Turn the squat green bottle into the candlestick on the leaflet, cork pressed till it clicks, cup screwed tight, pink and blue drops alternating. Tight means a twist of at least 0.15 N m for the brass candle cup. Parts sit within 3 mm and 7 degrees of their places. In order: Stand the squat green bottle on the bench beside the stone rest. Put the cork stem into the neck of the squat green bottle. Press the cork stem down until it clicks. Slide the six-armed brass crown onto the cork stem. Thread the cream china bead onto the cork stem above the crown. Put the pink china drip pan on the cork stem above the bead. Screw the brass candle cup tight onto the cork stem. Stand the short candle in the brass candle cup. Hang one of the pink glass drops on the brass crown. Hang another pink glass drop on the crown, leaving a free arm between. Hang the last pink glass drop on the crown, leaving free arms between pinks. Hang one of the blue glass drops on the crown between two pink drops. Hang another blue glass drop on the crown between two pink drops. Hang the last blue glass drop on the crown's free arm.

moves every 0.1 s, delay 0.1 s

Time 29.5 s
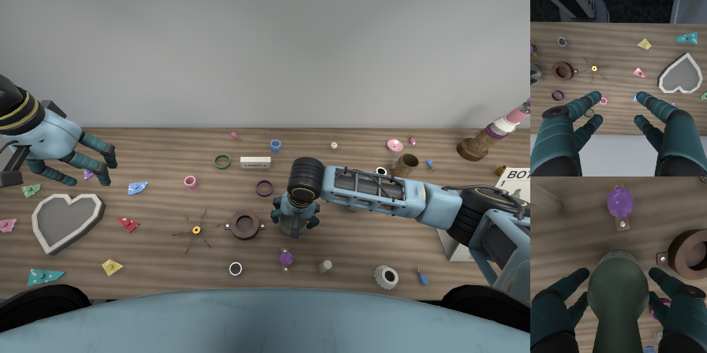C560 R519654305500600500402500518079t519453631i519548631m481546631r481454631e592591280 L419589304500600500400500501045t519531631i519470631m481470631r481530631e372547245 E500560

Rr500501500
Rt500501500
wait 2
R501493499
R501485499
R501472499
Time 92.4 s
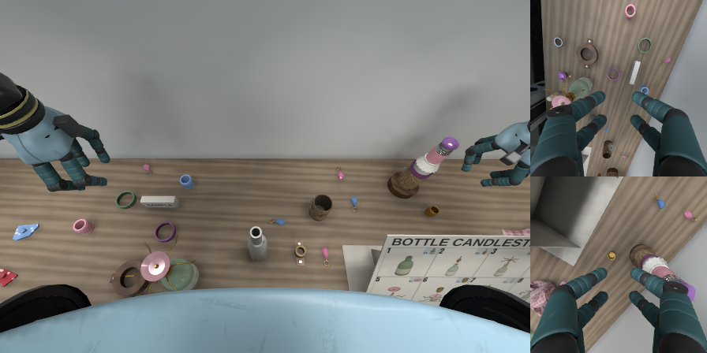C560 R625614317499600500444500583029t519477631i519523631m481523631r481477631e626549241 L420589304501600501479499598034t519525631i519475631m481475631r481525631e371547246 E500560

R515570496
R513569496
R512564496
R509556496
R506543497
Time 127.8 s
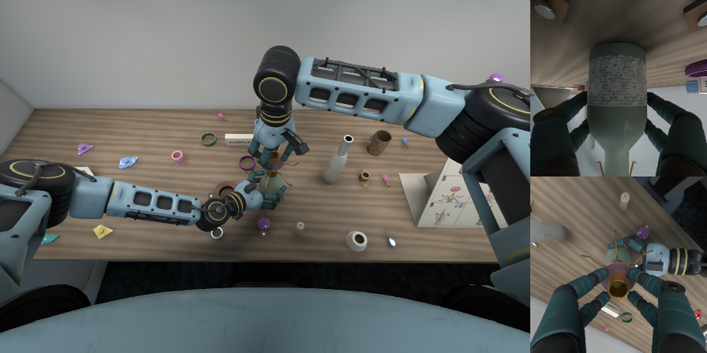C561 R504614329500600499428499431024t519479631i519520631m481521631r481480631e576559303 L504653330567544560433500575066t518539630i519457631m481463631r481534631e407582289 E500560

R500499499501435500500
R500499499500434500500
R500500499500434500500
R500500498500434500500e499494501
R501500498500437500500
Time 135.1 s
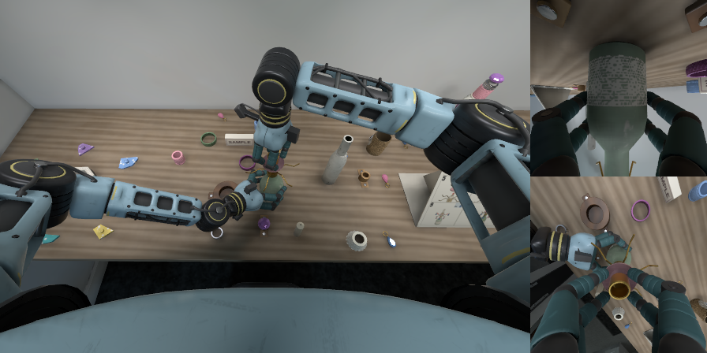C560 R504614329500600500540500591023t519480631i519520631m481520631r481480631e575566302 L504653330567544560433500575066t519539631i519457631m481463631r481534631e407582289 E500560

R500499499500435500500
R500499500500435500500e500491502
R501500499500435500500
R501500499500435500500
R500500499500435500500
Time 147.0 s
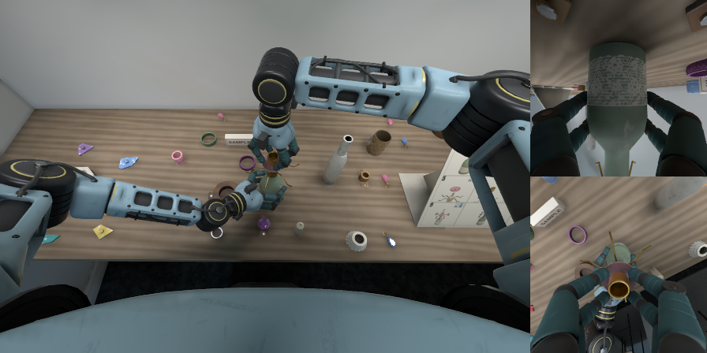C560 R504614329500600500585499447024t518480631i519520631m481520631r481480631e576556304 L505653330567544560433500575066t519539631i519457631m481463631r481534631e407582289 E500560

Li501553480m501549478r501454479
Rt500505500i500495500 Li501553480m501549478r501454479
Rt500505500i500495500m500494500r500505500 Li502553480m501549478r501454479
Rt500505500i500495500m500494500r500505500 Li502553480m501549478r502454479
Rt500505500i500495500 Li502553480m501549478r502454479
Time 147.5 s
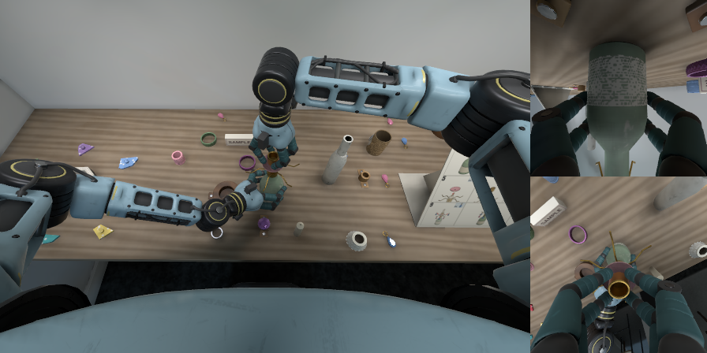C560 R504614329500600500585500447013t518486631i519515631m481514631r481485631e576556304 L505653330567544560433500575066t519539631i519457631m481463631r481534631e407582289 E500560

Rt500506500i500495500m500494500r500505500 Li502553480m502549478r502454479
Rt500501500i500495500m500494500r500505500 Li502553480m502549478r502454479
Ri500500499m500493499 Li502553480m502549478r502454479
Rt500508496i500489495m500488494r500510495 Li502553480m502549478r502454479
R499500499t500522488i500470481m500470480r500529482 Li502552481m502549479r502454480
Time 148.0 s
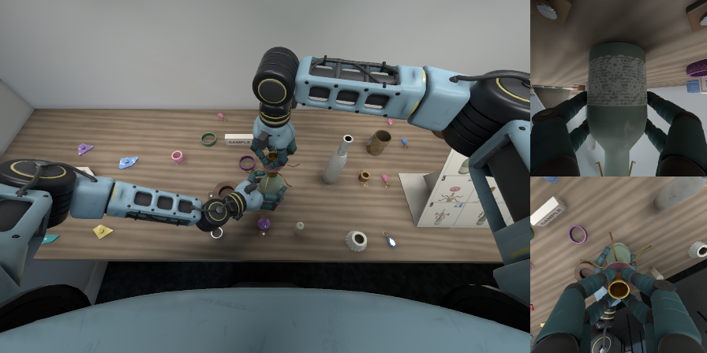C560 R504614329500600500585499447005t519490632i519511632m481509632r481490631e576556304 L505653330567544560433500575066t519539631i519457631m481463631r481534631e407582289 E500560

Rt500529482i500461471m500462469r500537471 Li502552481m502549479r502455480
R499499500501502500500t499524484i500465473m500464471r500534473 Lt499465492i502552481m502549479r502455480
R500498500501511500500t499520487i500468475m500468474r500530476 Li502552481m502549479r502455480
R500498499500524500500 Li502552481m502549479r502454480
R500498499500541500500t498521485i500466472m500466470r500532473 Li502553480m502549478r502454479
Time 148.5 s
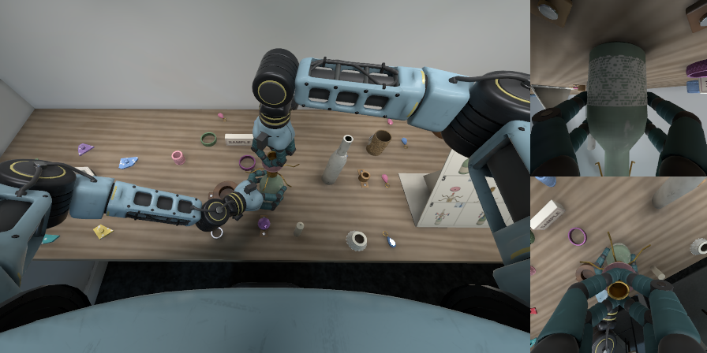C560 R504615329500600500583500444000t520498628i519505629m481502629r481497628e576556304 L504653330567544560433500575066t518539631i519457631m481463631r481534631e407582289 E500560

R500498500500554500500t498524482i500462466m500463464r500535468e500500500 Lt500464491i502553480m502549478r502454479
R499498500500562500500t498527479i500459460m500460459r500538463 Li502553480m502549478r502454479
R500498500500565500500t498528478i500458457m500459456r500539460 Li502553480m502549478r502454479
R500498499501565500500 Li502553480m502549478r502454479
R500498499501565500500 Li502553480m502549478r502454479
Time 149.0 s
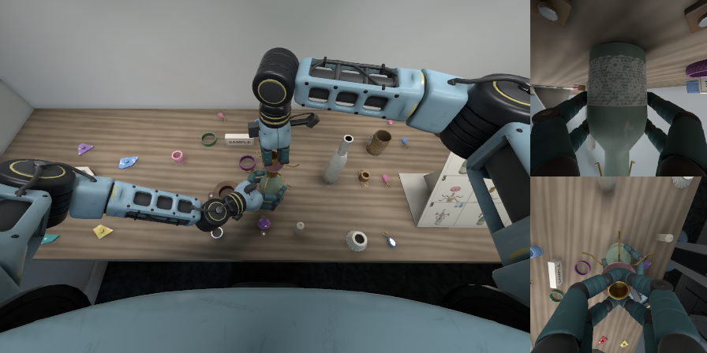C560 R504615329500600500507500400000t520499627i519505629m481503629r481497628e576557303 L504653330567544560433500575066t518539631i519457631m481463631r481534631e407582289 E500560

R500498499500565500500e499502500 Li502553480m502549478r502454479
R500498499500566500500 Li502553480m502549478r502454479
R500498499500566500500i500457456m500458455 Li502553480m501549478r502454479
R500498498500565500500 Li502553480m501549478r502454479
R500499498500565500500 Li502553480m501549478r502454479
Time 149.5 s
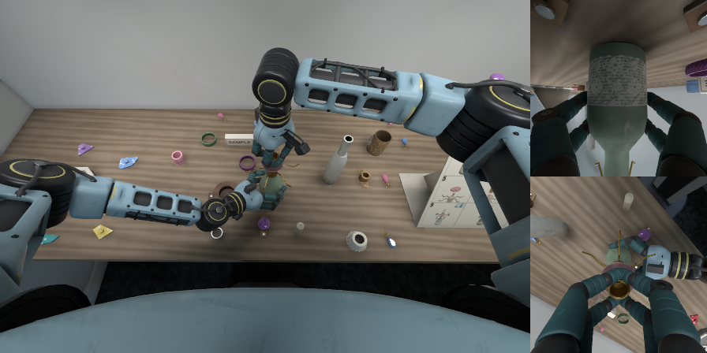C561 R504615329500600500425500434000t520499627i519506630m481503630r481497628e576559303 L504653330567544560433500575066t518540631i519457631m481463631r481534631e407582289 E500560

R500499498500565500500i500456455e499502500 Li502553480m501549478r501454479
R500499499500566500500 Li502553480m501549478r501454479
R500498499500566500500 Li501553480m501549478r501454479
R500499499500566500500 Li501553480m501549478r501454479
R500499499501565500500i500456454 Li501553480m501549478r501454479
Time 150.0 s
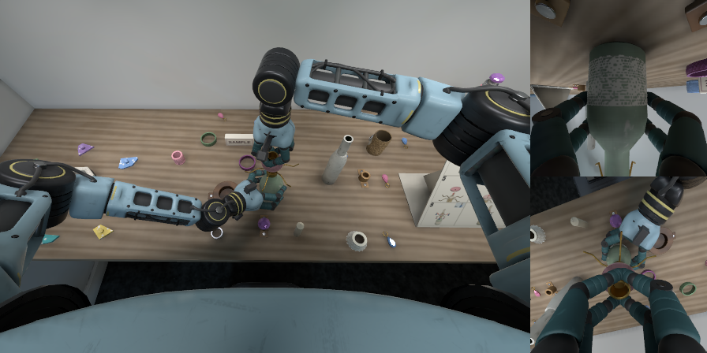C561 R504615329500600499408500539000t520501626i519507630m481504630r481498627e576561303 L504652330567544560433500575066t518539631i519457631m481463631r481534631e407582289 E500560

R500498499501565500500m500457454e500504499 Li501553480m501549478r501454479
R500499499500565500500 Li501553480m501549478r501454479
R499499499500566500500r500538462 Li501553480m501549478r501454479
R499499499500566500500m500457453r500537462 Li501553480m501549478r501454479
R499499499500565500500t498524482i500456457m500458457r500536466e498503500 Li501553480m501549478r501454479
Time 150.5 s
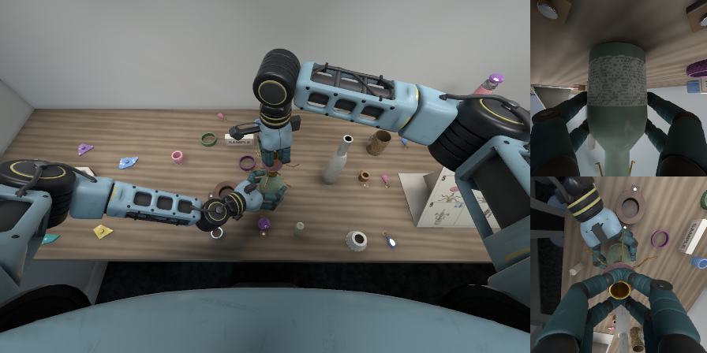C560 R504615329500600500485500599000t520500626i519507631m481504631r481499627e575564302 L504653330567544560434500575066t518539631i519457631m481463631r481534631e407582289 E500560

R500499500500565500500t498524481i500456456m500457456r500536465 Li501553480m501549478r501454479
R500499500500566500500i500456457m500457456r500536466 Li501553480m501549478r501454479
R500499500500566500500i500456456m500457455r500536465 Li501553480m501549478r501454479
R500499500500566500500t498526479i500455453m500455451r500537462 Li501552480m501549478r501454479
R500499500500564500500r500537463 Li501552480m501549478r501454479
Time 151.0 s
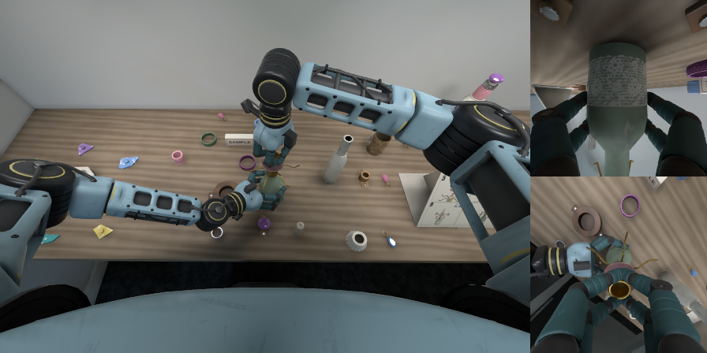C560 R504615329500600500576500565000t520500626i519507631m481506632r481499626e575567302 L505653330567544559434500575066t518539631i519457631m481463631r481534631e407582289 E500560

R500499500500555500500t498526480e498505499 Lt500465492i501552481m501549478r501454479
R501499499500542500500 Li501552481m501549478r501454479
R501499500500525500500 Li501552481m501549478r501454479
R501499500500512500500 Li501552480m501549478r501454479
Lt500464491i501553480m501549478r501454479
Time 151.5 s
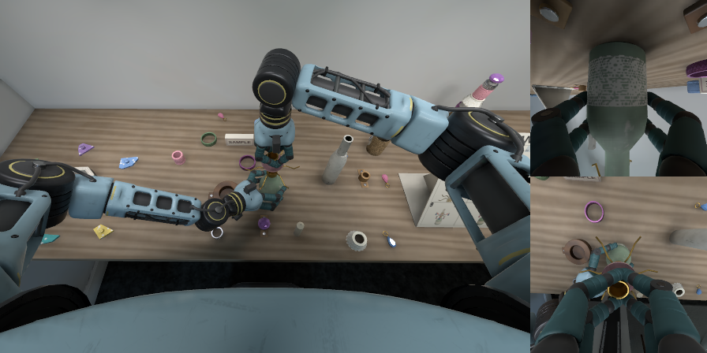C560 R504615329500600500600500504000t520501626i519507631m481507632r481501626e575569301 L504653330567544559434500575066t518540631i519457630m481463631r481534631e407582289 E500560

R500499499 Li501553480m501549478r501454479
Li501553481m501549478r501454479
Rt498525481i500455454m500454451r500535465 Li501552481m501549478r501454479
Rt499515489i500464469m500463467r500525478 Li501552481m501549478r501454479
Rt499494501i500490492m500489491r500500498 Li501552481m501549478r501454479
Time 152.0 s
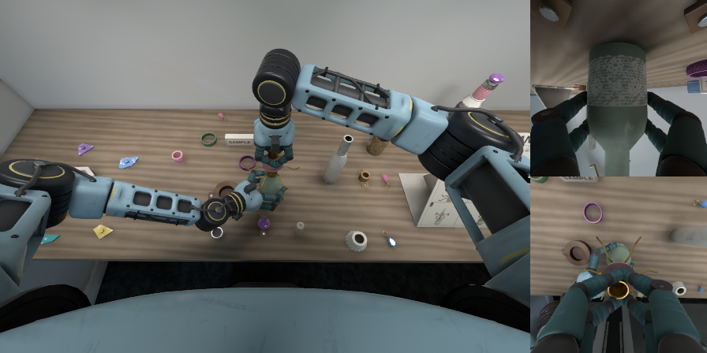C560 R504615329500600500600500502000t520501626i519507631m481507632r481501626e575569301 L504653330567544559434500575066t519540631i519457630m481463631r481534631e407582289 E500560

Rt499478505i500513500m500513499r500479505 Li501552481m501549478r501454479
Rt498478505i500516500m500515499r500477505 Li501552481m501549478r501454479
Rt499478505i500521503m500514501r500476506 Li501552481m501548478r501454479
R498500500t499483503i500512501r500478504 Lt499465492i501552481m501547479r501454479
Rt498490501i500504500r500482503 Li501552481m501548479r501454479
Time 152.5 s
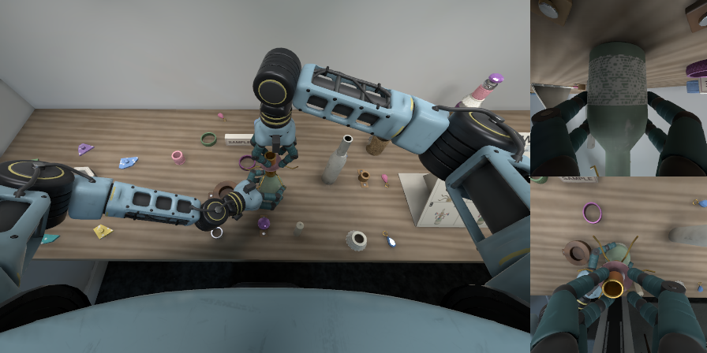C560 R504614329500600500600500502028t519478631i519522631m481521631r481482630e575569301 L504653330567544559434501575066t519540631i519457630m481463630r481534631e406582289 E500560

Rt499500500r500496500 Lt500464491i501553480m501549478r501454479
Rt500504500i500499500r500503500 Li501553480m501549478r501454479
Li501553480m501549478r501453478
Rt500503500 Li501553480m501549478r501453478
Li501553480m501549478r501454478
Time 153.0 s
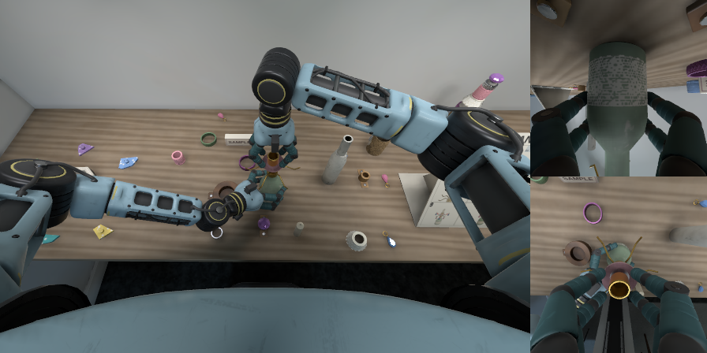C560 R504614329500600500600500502031t519476632i519523631m481523631r481476631e574569301 L505653330567544560433500575066t518540631i519457630m481463630r481534631e407582289 E500560

Li501553480m501549478r501454478
Lt500472495i501542489m501539487r501463487
Lt500490500i500515499m500514498r500487498
R500499499 Lt500501500i500499500m500499500r500501500
Lt500503500i500497500m500497500r500503500
L499501499t500505500i500495500m500496500r500505500
Lt500517500i500484500m500482500r500522500
Lt500515500i500484500m500479499r500524499
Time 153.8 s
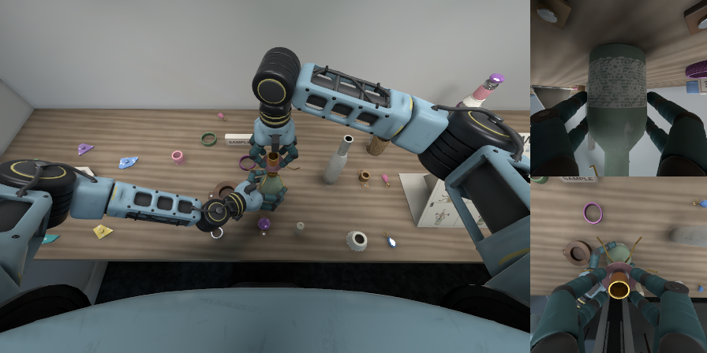C561 R504614329500600500600500502030t518477631i519523631m481523631r481476631e574569301 L504653330567544560433500575075t518544631i519453630m481458631r481538631e407582289 E500560

Lt500510500i500492501m500485500r500516500
Lt500502500i500500501m500495500r500506499
Li500503500m500501500
Lt500499500i500503500r500499500
hold
R500499499 Lm500501500
R500493499 L500499499
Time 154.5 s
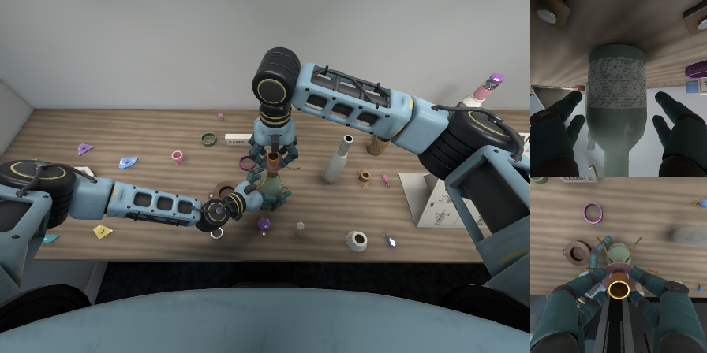C561 R504614329500600500600500502030t518477631i519523631m481523631r481476631e575569301 L504653330567544560433500575096t518556631i519444631m481444631r481557631e407582289 E500560

R500486499
R500480499
R501479498
R501484498 L500499499
R501490499
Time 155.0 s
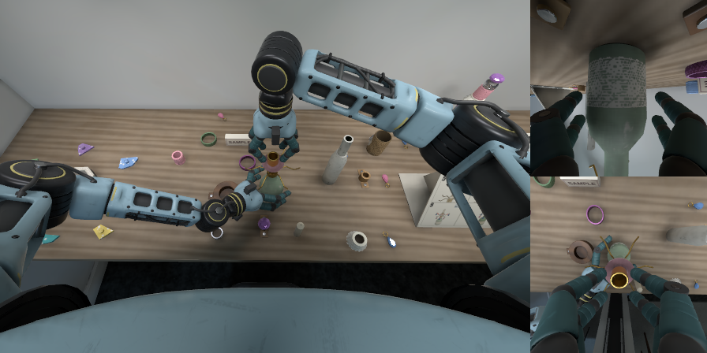C561 R504608329500600500600500502030t518477631i519523631m481523631r481476631e574567302 L504653330567544560433500575096t518556631i519444631m481444631r481556631e407582289 E500560

R500494499 L501498499
R500497499
hold
hold
R505500489500492500500t500499500i500501500m500502500r500499500 L496499495
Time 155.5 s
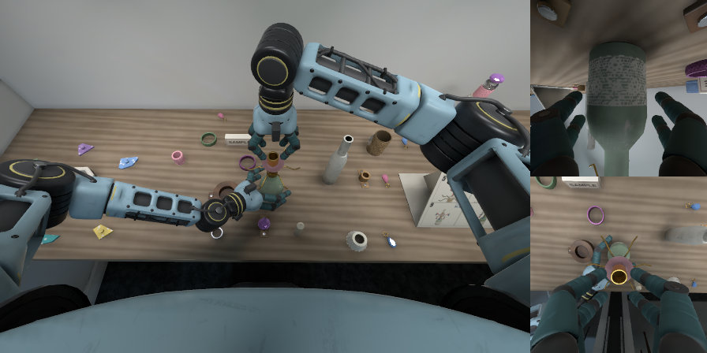C561 R504606329500600500600500502030t518477631i519523631m481523631r481476631e574566302 L504653330567544560433500575096t518556631i519444631m481444631r481556631e407582289 E500560

R509500479500483500500 L490498490
R513502471500472500500 L482497482
R515503468500465500500i500501500e521500493 L475496476
R514505469500460500500e520499493 L470495472
R512507472499459500500 L467493471501497501500
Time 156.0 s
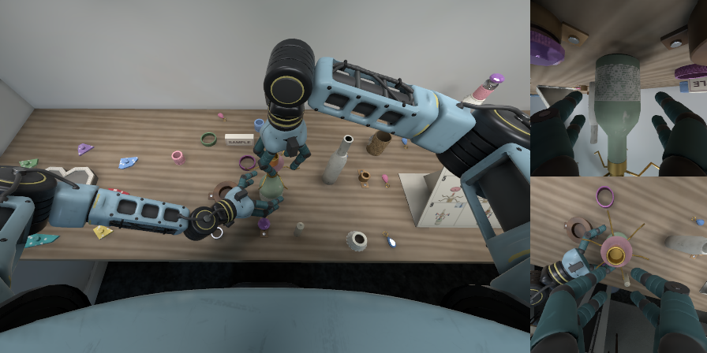C561 R508607319500600501593500536032t518476632i519524631m481525631r481476631e580567300 L497652323567544560433500574096t518556631i519444631m481444631r481556631e401581285 E500560

R511508475499458500500 L465485476504488506500
R511509476499458500500 L464476482506479512500
R511512477500458500500 L462468487506471518500e493497494
R511517477500459499500 L462465490504467522500e502503501
R511524478500459499500 L462468495499467524500e510506508
